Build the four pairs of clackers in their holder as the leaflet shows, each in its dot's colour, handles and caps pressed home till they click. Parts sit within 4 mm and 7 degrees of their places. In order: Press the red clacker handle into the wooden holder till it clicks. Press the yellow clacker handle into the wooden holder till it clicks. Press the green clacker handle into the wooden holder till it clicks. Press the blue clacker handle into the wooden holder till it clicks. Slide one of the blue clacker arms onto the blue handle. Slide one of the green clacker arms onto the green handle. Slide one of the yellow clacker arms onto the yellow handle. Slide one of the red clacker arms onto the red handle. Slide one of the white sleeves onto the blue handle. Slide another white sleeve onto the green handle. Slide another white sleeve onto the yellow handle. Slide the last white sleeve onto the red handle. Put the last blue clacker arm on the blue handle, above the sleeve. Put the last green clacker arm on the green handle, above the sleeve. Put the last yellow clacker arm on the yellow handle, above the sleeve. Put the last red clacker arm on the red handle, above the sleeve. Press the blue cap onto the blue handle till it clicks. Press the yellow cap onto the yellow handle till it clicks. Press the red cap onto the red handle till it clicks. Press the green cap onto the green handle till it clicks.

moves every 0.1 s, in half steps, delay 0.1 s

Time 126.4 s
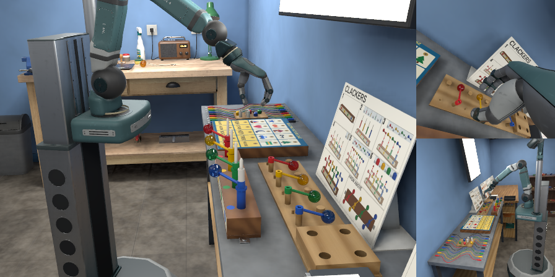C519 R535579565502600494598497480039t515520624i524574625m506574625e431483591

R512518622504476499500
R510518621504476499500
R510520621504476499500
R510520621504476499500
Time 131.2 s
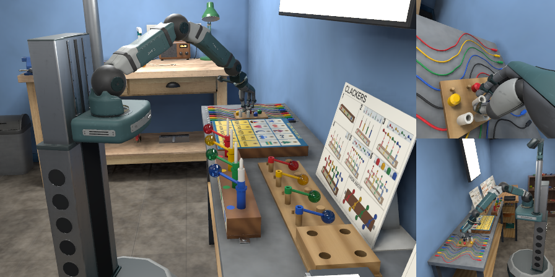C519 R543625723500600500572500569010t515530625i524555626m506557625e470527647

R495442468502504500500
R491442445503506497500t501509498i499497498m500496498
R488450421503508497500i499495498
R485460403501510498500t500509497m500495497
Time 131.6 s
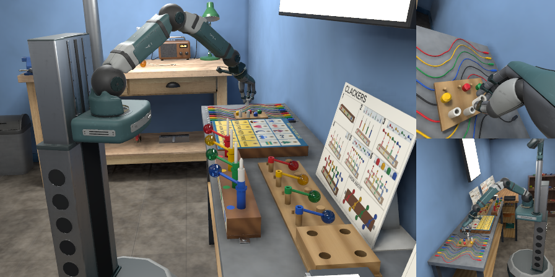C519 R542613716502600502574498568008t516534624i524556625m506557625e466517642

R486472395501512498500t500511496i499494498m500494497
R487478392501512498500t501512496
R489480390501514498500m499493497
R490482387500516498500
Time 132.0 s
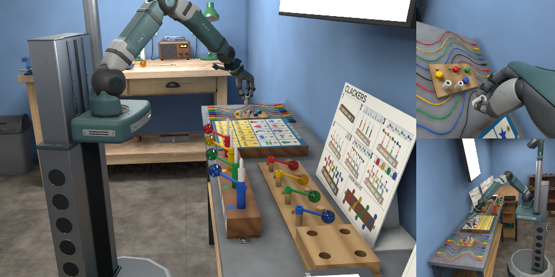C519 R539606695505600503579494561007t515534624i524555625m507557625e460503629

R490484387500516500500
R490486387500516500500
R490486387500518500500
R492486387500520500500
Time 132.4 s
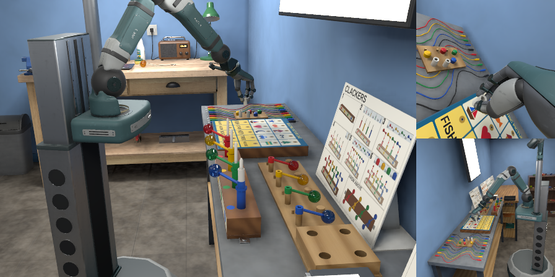C519 R536602672507600504586492551007t515534624i524555625m506556625e453494618

R492486387500520500500
R492488385498520500500
R492486385498522500500
R493486382498524500500
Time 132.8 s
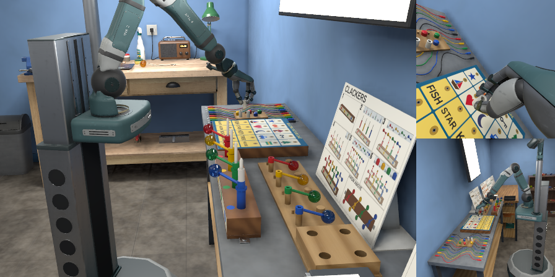C519 R534599649508600504592492538007t515534624i524555625m506556625e446489608

R494486384498524500500
R492488385498524500500
R492488385499526502500
R491486383499528502500
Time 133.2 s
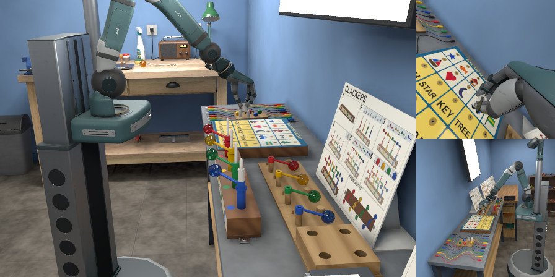C519 R532596626508600502597491522007t515534624i524555625m506556625e438485601

R491486381499528502500
R493486381498528500500
R491486381498528500500
R491486381499528502500
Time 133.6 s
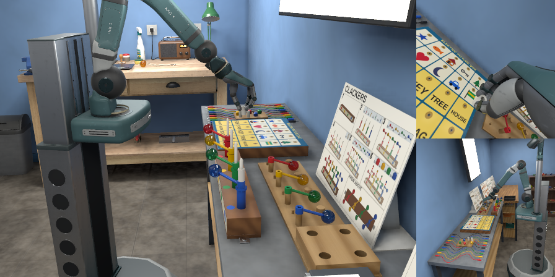C519 R529594603508600501600492502007t515534624i524555625m506556625e432484596

R491486381499530502500
R491486381499530502500
R489486381499528502500
R486486380499528502500
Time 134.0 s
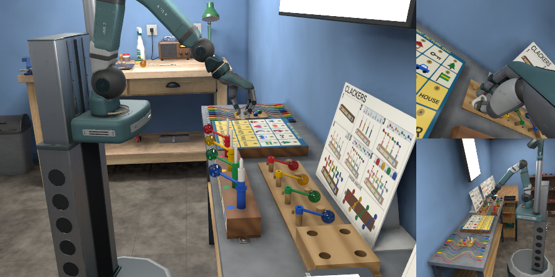C519 R527591580506600500598494481007t515534624i524555625m506556625e429483593

R486486380499528502500
R486486380500528502500
R484488380500528502500
R484488378499526502500
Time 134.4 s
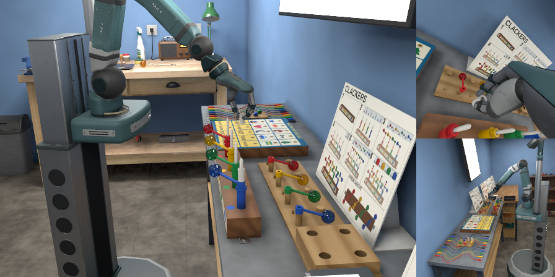C519 R524588556505600499592495462007t515534624i524555625m506556625e429483590

R484486378499524504500
R482488381501524504500
R482488381500524502500
R480488381500522502500t500511497
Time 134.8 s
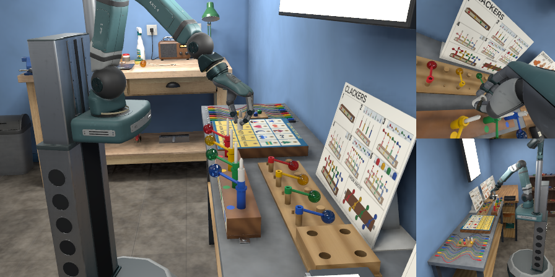C519 R521585533502600500584498445007t515534624i524555625m506556625e432484585

R480490390500520502500
R481492402500518502500
R485494427500512502500
R489496453499506502500
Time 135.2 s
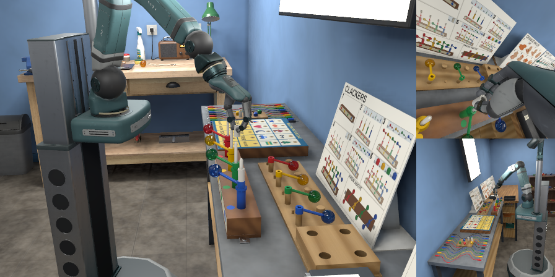C519 R518583511501600500575500433007t515534624i524555625m506556625e436486578

R494496475498504500500t501509497i499496498m500494497
Rt500507498i499497499m500495498
hold
hold
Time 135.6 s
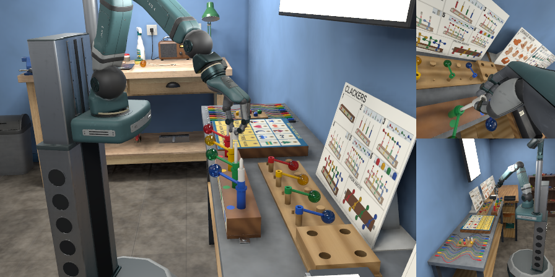C519 R517582505500600500572500431007t515534624i524555625m506556625e437487575

R500506500499504496500
R500512500501506494500
R500514500
R500514500500502498500
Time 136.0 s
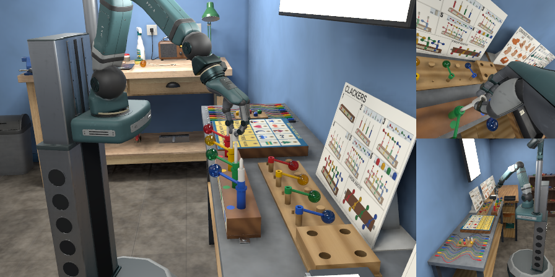C519 R517584505503600500571498429007t515534624i523555625m506556625e437487575

R500518500
R500524500
R500532500
R500540500
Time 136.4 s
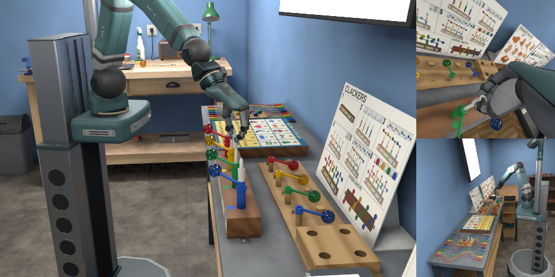C519 R517587505504600500570497429007t515534624i523555625m506556625e438488574

R500540500
R500538500
R500532500
R500522500
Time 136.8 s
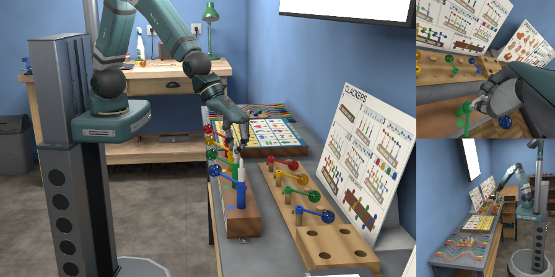C519 R517596505504600500570498429007t515534624i523555625m506556625e442490571

R498512500
hold
R500500500
hold
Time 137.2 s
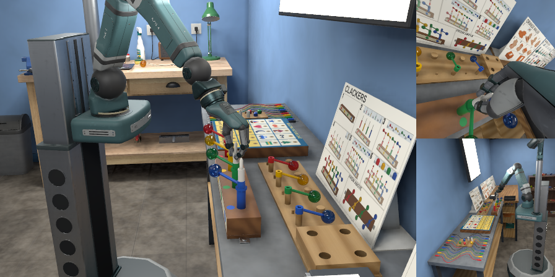C519 R517599505504600500570497429007t515534624i523555625m506556625e443491569

hold
R500498500t501506499i500498499m500496498
R500494500t500502500i500499500m500499500
R500484500t500499500i500501500m500501500
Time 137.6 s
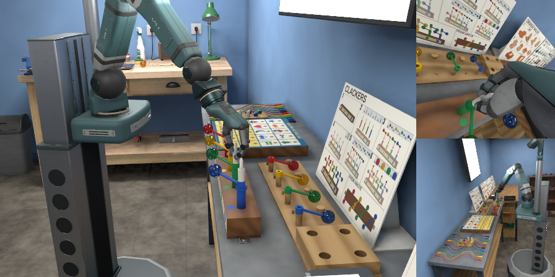C519 R517599505504600500570498429007t515533624i523555625m506556625e443491570

R500474502t500497500i500503500m500503500
R506472507500498500500t500495500i500505500m500505500
R515476519500494502500t500484499i501518500m500516499
R528482543500488502500t500489500i500516500m500518499
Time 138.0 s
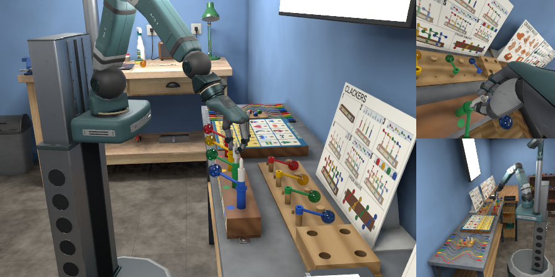C519 R517594506504600500570497429013t515530625i524558625m506559626e441489571

R539486569501482504500m500512500
R542490591501476504500m500504500
R543494603500474502500
R538496610500474502500m500499500
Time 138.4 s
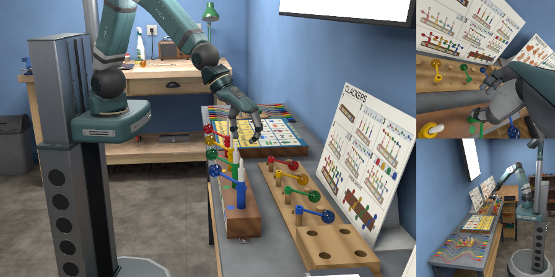C519 R524591518501600501579499438040t515519625i524574625m506575625e441488576

R535498613500474502500
R531500616500474500500
R527502617502476500500
R523502618502476500500
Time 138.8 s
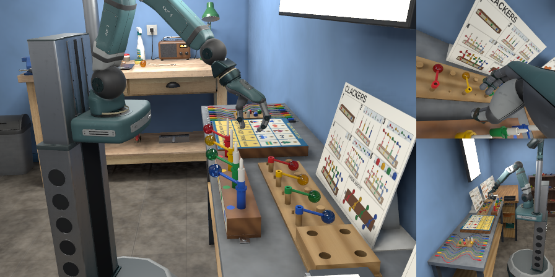C519 R531591541500600500589500455040t515519625i524574625m506574625e440486583

R520502619502474500500
R516502622500474500500
R514504622502474500500
R512506620502474500500
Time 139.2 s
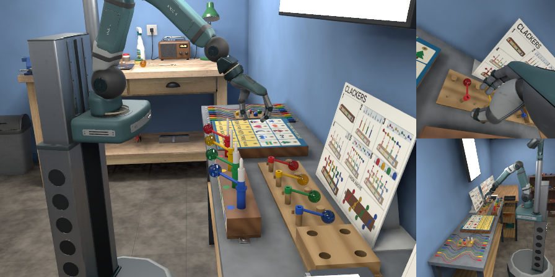C519 R534591565500600500596500472040t515519625i524574625m506574625e438485589

R510506621502474500500
R508508621501474498500
R506508622501474498500
R504508622502474500500
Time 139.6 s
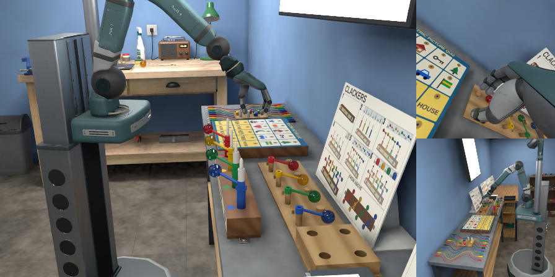C519 R536592589500600500600500491040t515519625i524574625m506574625e438485593

R502510623502474500500
R500512621502474500500
R500512621502474500500
R500512621502474500500
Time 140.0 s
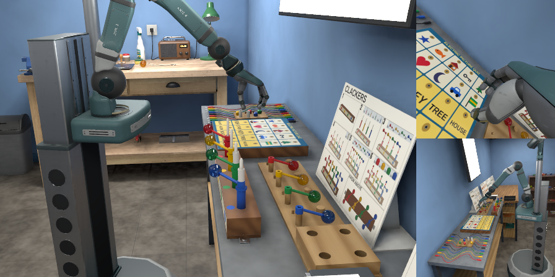C519 R537594613501600501599499510040t515519625i524574625m506574625e441486598

R498516622502476500500
R495516620503476497500
R493518621501476498500
R495518620502476500500
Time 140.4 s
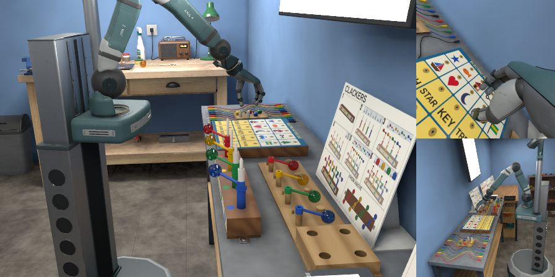C519 R537597637501600501596499528040t515519625i524574625m506574625e446488605

R495522618502478500500
R493524619502480500500
R492524617502480500500
R494526616502480500500
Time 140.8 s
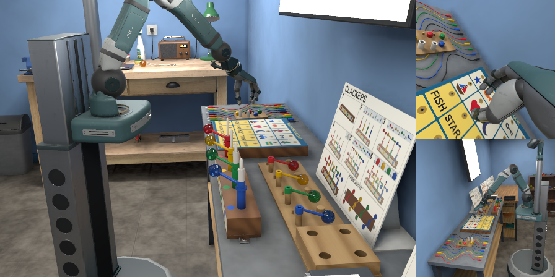C519 R536602661501600502590498544040t515519625i524574625m506574625e452492614

R494530616500480500500
R494532614500480500500
R494534614502482500500
R495536612502484500500
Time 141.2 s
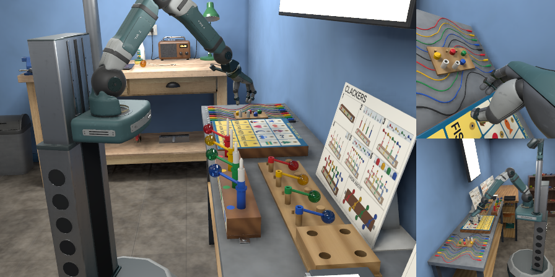C519 R535608684500600501582499557040t515519625i524574625m506574625e458499625

R497540610500484500500
R499540601500484500500
R499538591500486498500
R499530566500490498500
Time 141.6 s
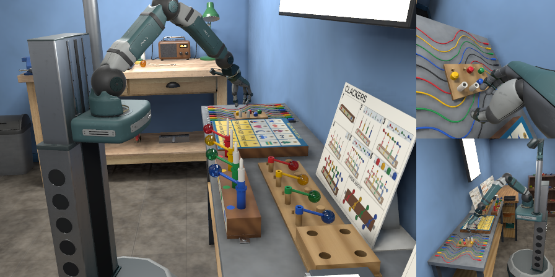C519 R535616707500600500575500566040t515519625i524574625m506574625e463510638

R499520541500494500500
R500508518
R499502506
hold
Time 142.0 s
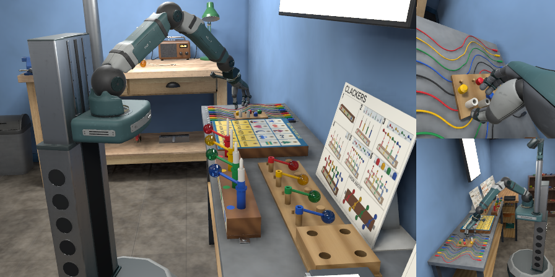C519 R535620717500600499571501570040t515519625i524574625m506574625e465517643

hold
R500508500t501506500i500495500m500495500
R500516500
R500524500
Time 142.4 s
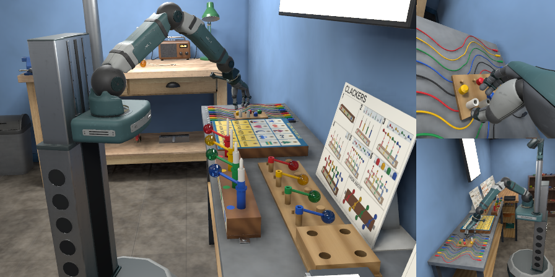C519 R535621717500600500571500570035t515522625i524572625m506572625e465517644

R500528500t500505500i500495500m500495500
R500526498t500505500
R500520498t500505500i500495500m500495500
R500510500t500505500i500495500m500495500
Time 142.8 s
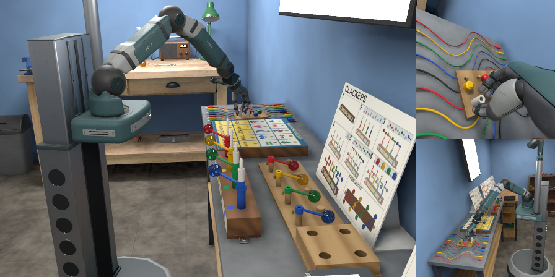C519 R535627717500600500571500570023t515528625i524566625m506566625e467520645

Rt500505500i500495500m500495500
Rt500505500i500495500m500495500
Rt500505500i500495500m500495500
Rt500505500i500495500m500495500
